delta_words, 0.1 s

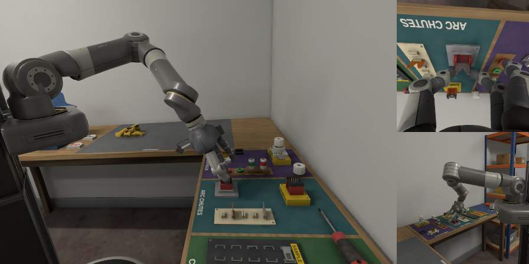R 57 343 630, 42 91 -3, 11 -2 99, 31, tips 0 -29 176, 30 95 176, 0 25 178, -30 95 176. Base. Camera 414, -3 30 95, 100 8 0

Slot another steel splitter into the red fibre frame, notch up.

R down 2 close 15t500508497i500500500m500487496r500500500 B500500500
